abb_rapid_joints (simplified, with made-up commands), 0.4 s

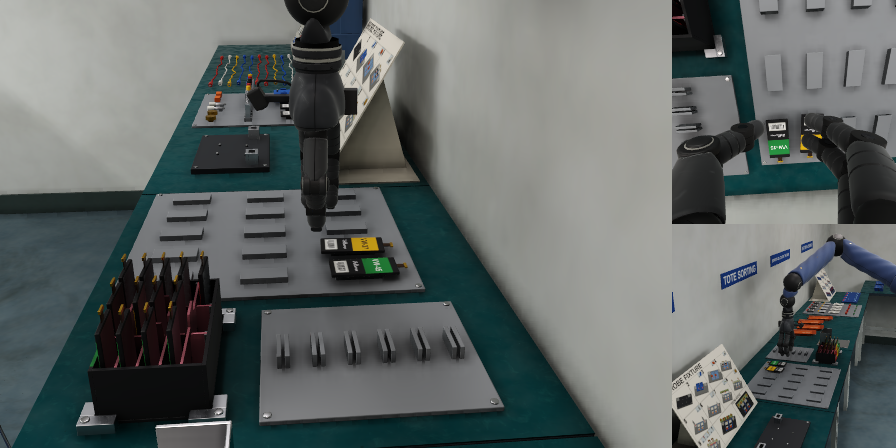R joints 120 37 -125 110 -66 17 87, 735 -216 102, 0 2 -100, 30 95 2, 50, tips 0 -37 177, 15 36 178, -15 35 178. Torso joints 593. Camera 536 -1006 416, 25 89 -39, 96 -27 0
MoveAbsJ [119.7,36.8,-124.6,109.9,-66.3,16.9,86.9], v10, fine, tool0;
g_MoveTo 50.4;
Set_thumb [0.0,-37.1,176.5];
Set_index [15.2,36.0,178.4];
Set_middle [-15.2,35.5,178.3];
Set_torso [593.0];

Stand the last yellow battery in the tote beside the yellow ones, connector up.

MoveAbsJ [114.9,29.7,-125.0,98.9,-63.7,17.5,80.3], v300, fine, tool0;
g_MoveTo 50.7;
Set_thumb [0.0,-37.3,176.5];
Set_index [15.2,35.6,178.4];
Set_middle [-15.2,35.7,178.3];
